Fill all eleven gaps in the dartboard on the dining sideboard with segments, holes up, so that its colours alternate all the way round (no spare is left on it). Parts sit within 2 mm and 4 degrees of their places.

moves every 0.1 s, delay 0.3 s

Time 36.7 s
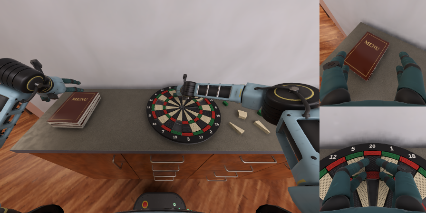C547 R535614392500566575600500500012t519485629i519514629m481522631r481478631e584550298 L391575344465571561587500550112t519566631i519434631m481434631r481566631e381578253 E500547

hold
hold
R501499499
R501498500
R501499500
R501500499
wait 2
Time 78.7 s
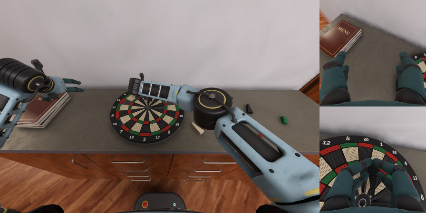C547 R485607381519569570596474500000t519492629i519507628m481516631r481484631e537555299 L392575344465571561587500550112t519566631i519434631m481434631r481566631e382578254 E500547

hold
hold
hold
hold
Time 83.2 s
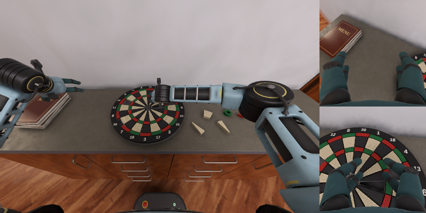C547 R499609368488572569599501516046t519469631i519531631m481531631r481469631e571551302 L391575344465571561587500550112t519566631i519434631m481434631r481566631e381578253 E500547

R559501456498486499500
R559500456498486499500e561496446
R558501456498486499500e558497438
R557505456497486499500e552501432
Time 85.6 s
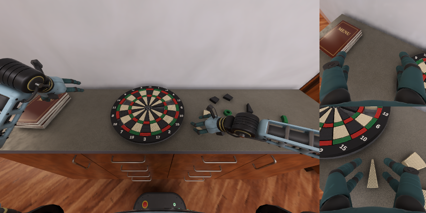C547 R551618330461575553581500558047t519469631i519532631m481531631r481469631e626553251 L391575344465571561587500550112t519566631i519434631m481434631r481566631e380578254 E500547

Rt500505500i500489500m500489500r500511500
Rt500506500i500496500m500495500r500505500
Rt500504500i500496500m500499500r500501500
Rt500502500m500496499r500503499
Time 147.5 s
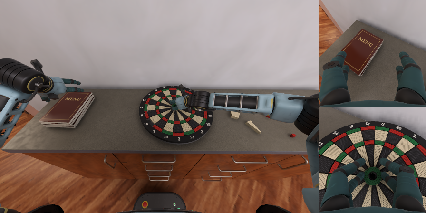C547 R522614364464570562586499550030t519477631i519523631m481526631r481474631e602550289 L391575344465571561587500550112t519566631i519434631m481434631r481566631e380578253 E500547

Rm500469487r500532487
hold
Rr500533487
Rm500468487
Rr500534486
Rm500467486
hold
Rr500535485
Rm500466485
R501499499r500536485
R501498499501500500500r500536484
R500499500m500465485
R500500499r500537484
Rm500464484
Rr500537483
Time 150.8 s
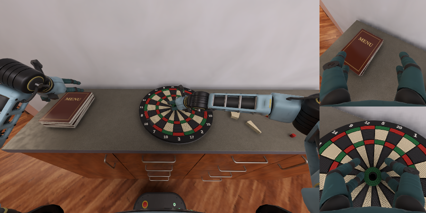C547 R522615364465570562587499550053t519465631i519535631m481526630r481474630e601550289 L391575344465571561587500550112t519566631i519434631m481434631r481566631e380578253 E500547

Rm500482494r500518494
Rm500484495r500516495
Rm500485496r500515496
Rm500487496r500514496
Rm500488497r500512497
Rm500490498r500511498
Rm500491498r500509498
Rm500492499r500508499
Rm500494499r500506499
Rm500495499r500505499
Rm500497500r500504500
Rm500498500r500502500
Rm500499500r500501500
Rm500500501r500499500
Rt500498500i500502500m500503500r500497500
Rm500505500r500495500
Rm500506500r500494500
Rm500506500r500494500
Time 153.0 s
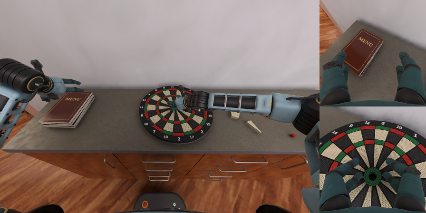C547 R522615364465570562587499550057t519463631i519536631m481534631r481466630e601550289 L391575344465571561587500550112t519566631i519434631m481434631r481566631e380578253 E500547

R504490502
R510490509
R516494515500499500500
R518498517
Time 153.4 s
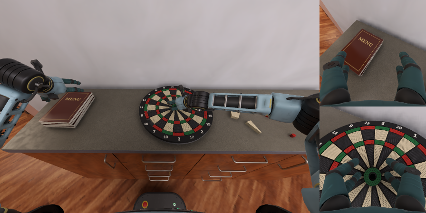C547 R522614364465570562587499550057t519463631i519536631m481536631r481464630e601550289 L391575344465571561587500550112t519566631i519434631m481434631r481566631e380578253 E500547

R516499515500499501500
R511501509
R506502504
R502502501
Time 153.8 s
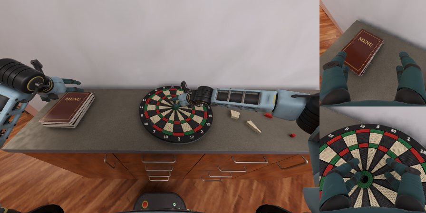C547 R527612369464570562586499551057t519463631i519536631m481536631r481464630e602548288 L391575344465571561587500550112t519566631i519434631m481434631r481566631e380578253 E500547

R500502501
R500503500
R500505500r500499501
R501506499
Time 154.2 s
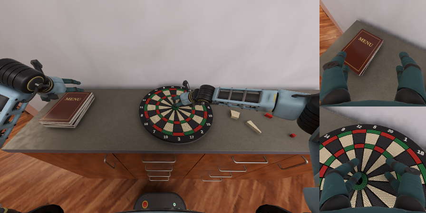C547 R529613371463570561586500551057t519463631i519536631m481536631r481464630e602548288 L391575344465571561587500550112t519566631i519434631m481434631r481566631e380578253 E500547

R501507498
R500502495
R497497491e498494501
R491495485500500498500e500495500
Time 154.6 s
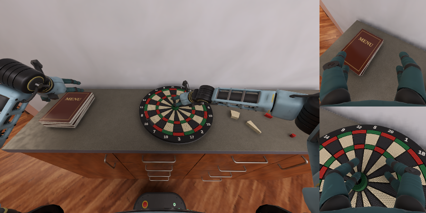C547 R528613372463569562586501551057t519463631i519536631m481536631r481463631e602549289 L391575344465571561587500550112t519566631i519434631m481434631r481566631e381578253 E500547

R486495480e497497502
R484496480
R487498484
R493498490
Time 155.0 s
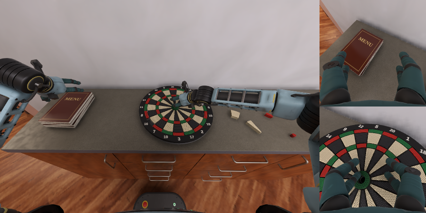C547 R526613369464570562586500551057t519463631i519536631m481536631r481463631e602548288 L391575344465571561587500550112t519566631i519434631m481434631r481566631e380578253 E500547

R497499495500500500500
hold
hold
hold
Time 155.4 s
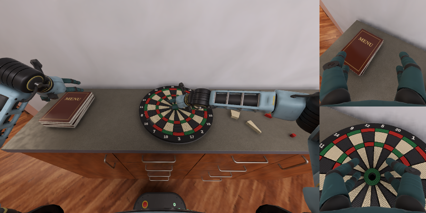C547 R522612364464570562586499551057t519463631i519536631m481536631r481463631e602548289 L391575344465571561587500550112t519566631i519434631m481434631r481566631e381578253 E500547

R490500496
R481500494
R476500492
R478499493
R486501495500499501500
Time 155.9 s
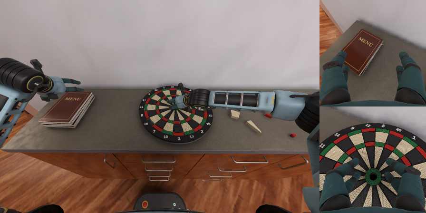C547 R521612364464570562586499550057t519463631i519536631m481536631r481463631e601548289 L391575344465571561587500550112t519566631i519434631m481434631r481566631e380578253 E500547

R494502497
R499503499
R501502500500500500500
R501503500
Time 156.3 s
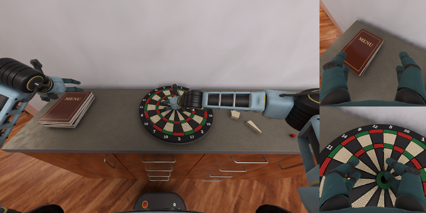C547 R514612362464570562586500551057t519463631i519536631m481536631r481463631e598549292 L391575344465571561587500550112t519566631i519434631m481434631r481566631e381578253 E500547

R501505500
R501507499
R501508499m500500501
R502503498
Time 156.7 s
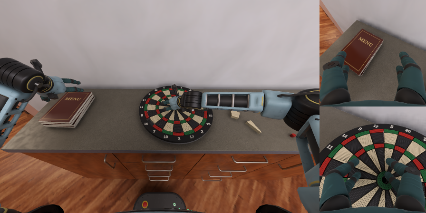C547 R514613362464570562586500551057t519463631i519536631m481537631r481463631e597550292 L391575344465571561587500550112t519566631i519434631m481434631r481566631e381578253 E500547

R505498498m500497501
R511496500
R518496502499501501500
R523495503m500497500
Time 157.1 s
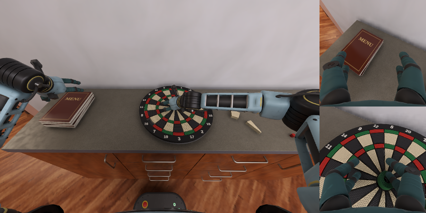C547 R514613363464570562586498551057t519463631i519536631m481539631r481463631e597550293 L391575344465571561587500550112t519566631i519434631m481434631r481566631e381578254 E500547

R523496503500501500500m500499500e512494491
R517497502m500500499e508495494
Re504496497
Rm500501500
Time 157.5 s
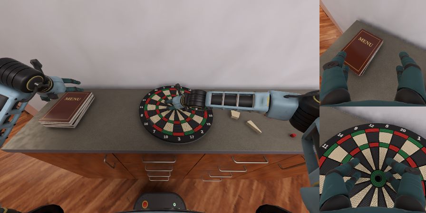C547 R519612363464570562586499551057t519463631i519536631m481536632r481463631e599549290 L391575344465571561587500550112t519566631i519434631m481434631r481566631e380578253 E500547

Rm500501500
hold
hold
R522495492501502501500t500505500i500495500m500495500r500505500
R544491486502505501500
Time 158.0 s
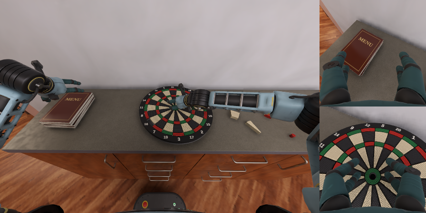C547 R522613364465570562586499550057t519463631i519536631m481537631r481463631e601549289 L391576344465571561587500550112t519566631i519434631m481434631r481566631e381578253 E500547

R563490480502506501500t500505500i500495500m500495500
R569492478502507501500t500501500i500498500m500498500
R570496478501507501500t500504500i500493499m500493499r500507499
R569499478501507501500t500500501i500499500m500499500r500501500
R569500479501507501500t500504500i500494499m500494499r500506499
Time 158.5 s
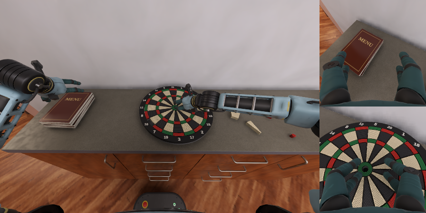C547 R533610361467569564588499547049t519468631i519532631m481533631r481467631e610549281 L391576344465571561587500550112t519566631i519434631m481434631r481566631e381578253 E500547

R569500479502507501500t500501500i500501500m500501500r500499500
R569500478502507500500t500501500
R570500478502507500500
R569500478502507500500r500499500
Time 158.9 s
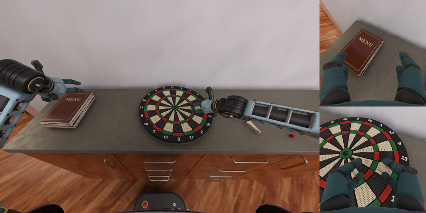C547 R556609355471567568592500540043t519469631i519529631m481529631r481471631e622551263 L391576344465571561587500550112t519566631i519434631m481434631r481566631e380578253 E500547

R569499479502507501500e503512446
R569499479502507501500e500515449
R568499479502507501500e498513453
R568500478502507500500e495512459
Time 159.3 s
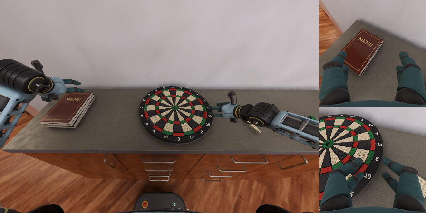C547 R579609348476566572595500533043t519470631i519529631m481530631r481470631e627554243 L391575344465571561587500550112t519566631i519434631m481434631r481566631e380578253 E500547

R568500478502507500500
R569500478502507500500
R569500479502507500500
R569500479502507500500e494509480
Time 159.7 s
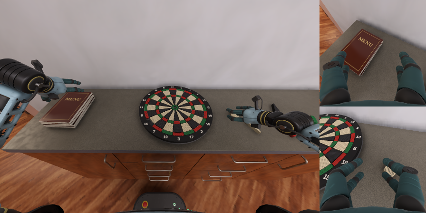C547 R602609341481563575597500525043t519470631i519530631m481530631r481470631e627558226 L391575344465571561587500550112t519566631i519434631m481434631r481566631e380578254 E500547

R568499479502507500500e494512484
R568499479502507500500e494514487
R568499478502507500500
R568501478502507499500
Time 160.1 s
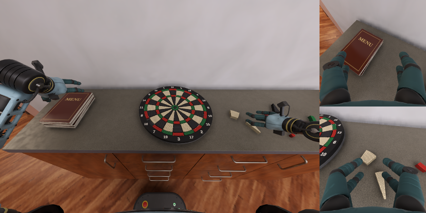C547 R625609335486562577598500517043t519470631i519530631m481530631r481470631e625561217 L391576344465571561587500550112t519566631i519434631m481434631r481566631e380578254 E500547

R567503478502507499500
R565512479502507499500
R560519481502507500500e501514514
R545520486502506500500e501512513
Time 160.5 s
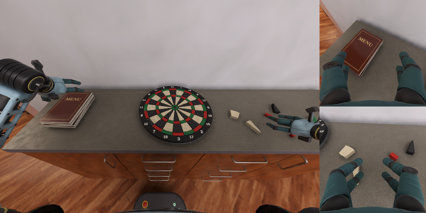C547 R648609328492560580600501510043t519470631i519530631m481530631r481470631e623565214 L391575344465571561587500550112t519566631i519434631m481434631r481566631e380578254 E500547

R529516491
R517511494500503499500
R511508495
R507505496
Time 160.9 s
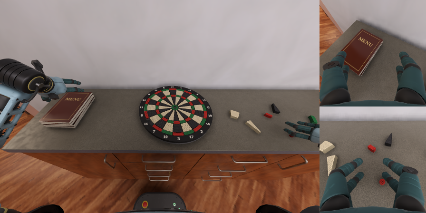C547 R669614322497558582600501503043t519470631i519530631m481530631r481470631e623569218 L391575344465571561587500550112t519566631i519434631m481434631r481566631e380578254 E500547

hold
hold
hold
hold
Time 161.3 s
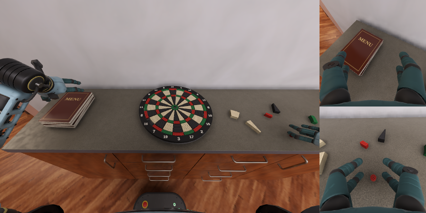C547 R674617320500558582600500500043t519470631i519530631m481530631r481470631e624569220 L391575344465571561587500550112t519566631i519434631m481434631r481566631e380578254 E500547

hold
hold
R498499500
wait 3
R498505499501500500500t500506500i500495500m500495500r500506500
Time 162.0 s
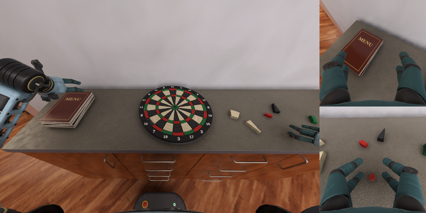C547 R674617320500558582600500500043t519470631i519530631m481530631r481470631e624569220 L391575344465571561587500550112t519566631i519434631m481434631r481566631e380578254 E500547

R498511498t500512500i500489500m500489500r500512500
R498511498t500512500i500489500m500489500r500512500
R499508498i500489500m500489500r500512500
Rt500506500i500496500m500496500r500505500
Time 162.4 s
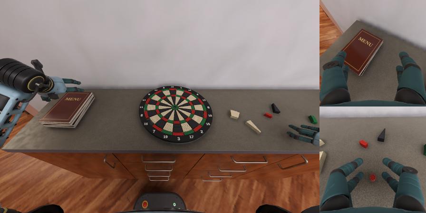C547 R674618321500557582600500500038t519473631i519528631m481528631r481472631e624570220 L391575344465571561587500550112t519566631i519434631m481434631r481566631e380578254 E500547

Ri500496500m500496500r500504500
Rt500502499r500502499
Rt500505498i500492498m500492498r500508498
Rt500502500i500499500m500499500r500502500
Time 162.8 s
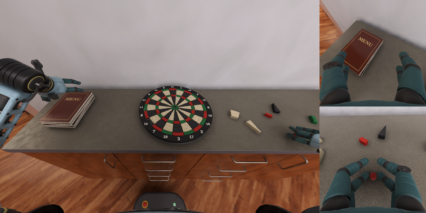C547 R673621320500557582600500500017t519484631i519517631m481517631r481484631e623571220 L391575344465571561587500550112t519566631i519434631m481434631r481566631e380578254 E500547

R499497499t500504499i500495498m500495498r500506498
R499487499t500498501i500501501m500499500r500500501
R496476500i500501501
R483467504500496500500m500499501
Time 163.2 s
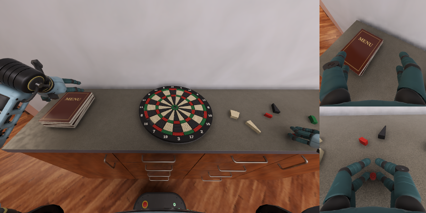C547 R674621320500557582600500500009t519488630i519513630m481515631r481486631e623571220 L391575344465571561587500550112t519566631i519434631m481434631r481566631e380578254 E500547

R466465509500493500500m500498501
R449470514500489500500r500501499e498494488
R439479517500487500500
R434488519500486500500
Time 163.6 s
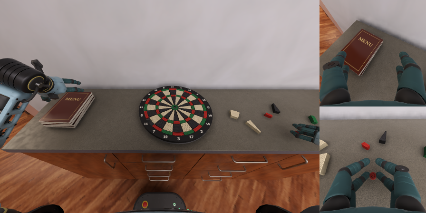C547 R671614321498557582600500502011t519486631i519514631m481515631r481485632e623569218 L391575344464571561587500550112t519566631i519434631m481434631r481566631e380578254 E500547

R432494519501486500500m500498499
R431498519501486501500r500502499
R430499519501486501500e502497505
R430499519500486501500m500498499e504496511
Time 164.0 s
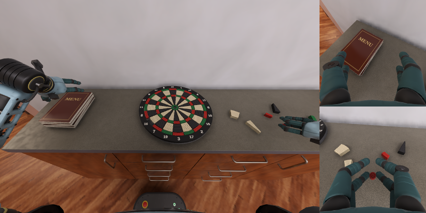C547 R651607327488558581599500515011t519486631i519514631m481515632r481485631e623566215 L391575344464571561587500550112t519566631i519434631m481434631r481566631e380578254 E500547

R430499520500486500500e505495515
R431499520500485500500e506493519
R430500520500485500500
R431499519500486501500m500498499r500503500
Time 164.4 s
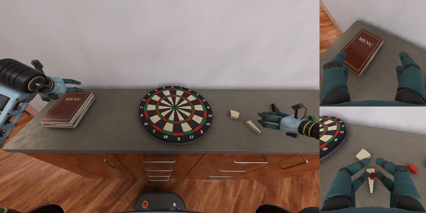C547 R628607333475557578595500530011t519486631i519514631m481515632r481485631e624565216 L391575344464571561587500550112t519566631i519434631m481434631r481566631e380578254 E500547

R431499519500486501500
R431499519500486501500
R431499519500486500500m500497499r500503499
R431499519500486500500
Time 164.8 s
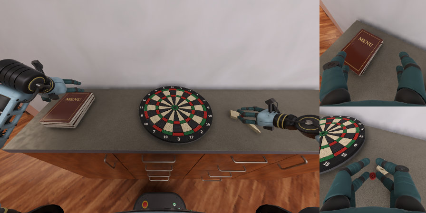C547 R605608340463558573589500545011t519486631i519514631m481514631r481485631e626562223 L391576344464571561587500550112t519566631i519434631m481434631r481566631e380578253 E500547

R431499519501486500500
R431499519501486500500e494485554
R431500519500486501500e490488554 Le501502502
R431499519500486500500
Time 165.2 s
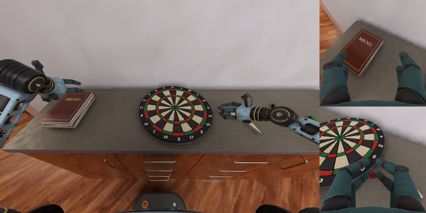C547 R582607347452558566581500559011t519486631i519514631m481515631r481486631e628556237 L391576344464571561587500550112t519566631i519434631m481434631r481566631e380578253 E500547

R431499519500487501500
R431499519501487500500m500497498
R432500519501487500500
R432503519501486500500
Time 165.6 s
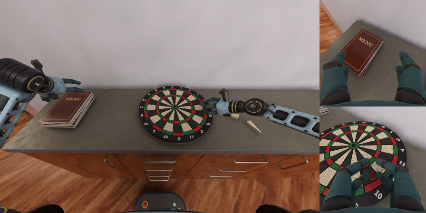C547 R559607353442558557570500571011t519486631i519514631m481515631r481486631e625551254 L391575344465571561587500550112t519566631i519434631m481434631r481566631e380578254 E500547

R435507519500487501500m500497499r500503498e465508550
R448509515500489501500
R464508511501493500500
R478506506501495500500
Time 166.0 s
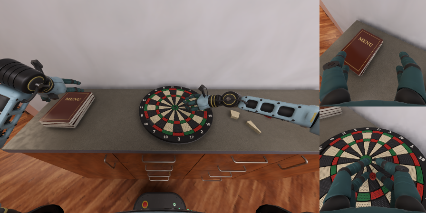C547 R536608359434558548558500581011t519486631i519514631m481514630r481485631e617550272 L391575344465571561587500550112t519566631i519434631m481434631r481566631e381578253 E500547

R486504504m500496500
R492503501
Rr500503500
hold
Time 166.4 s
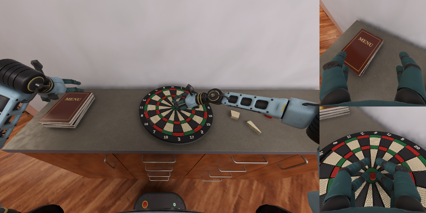C547 R524611363430557542551500586011t519486631i519514631m481515631r481486630e608553283 L391575344465571561587500550112t519566631i519434631m481434631r481566631e381578253 E500547

Rr500504500
hold
hold
hold
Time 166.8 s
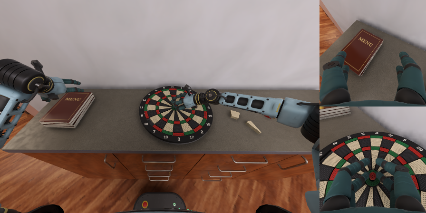C547 R522612363429557541550500586011t519486631i519514631m481514631r481485631e606554284 L391575344465571561587500550112t519566631i519434631m481434631r481566631e381578253 E500547

hold
R501499499m500497498r500504498
R502499499
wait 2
Rm500496499
hold
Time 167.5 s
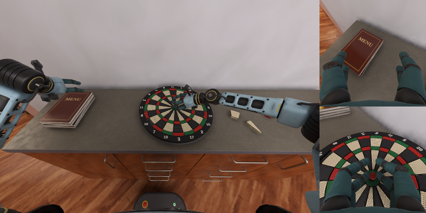C547 R522612363429557541550500586011t519486631i519514631m481514631r481486631e607554284 L391575344465571561587500550112t519566631i519434631m481434631r481566631e381578253 E500547

hold
R500505498
R499509497501500500500
R499510497
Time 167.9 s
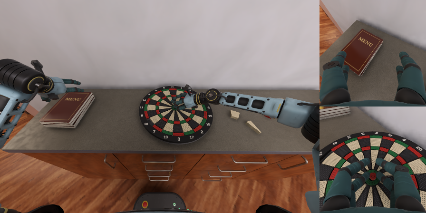C547 R522612363429557541550500586011t519486631i519514631m481515631r481486631e607554284 L391575344465571561587500550112t519566631i519434631m481434631r481566631e381578253 E500547

R500506498
R500502499m500495499
hold
hold
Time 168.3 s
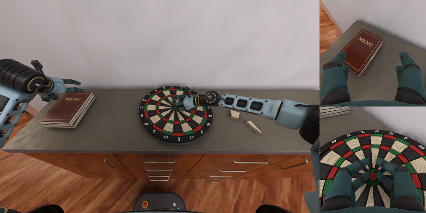C547 R522614363429557542550499586011t519486631i519514631m481515631r481486631e606555284 L391575344465571561587500550112t519566631i519434631m481434631r481566631e381578253 E500547

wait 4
Rm500496498r500504499
R500498499500500499500
R500499499
hold
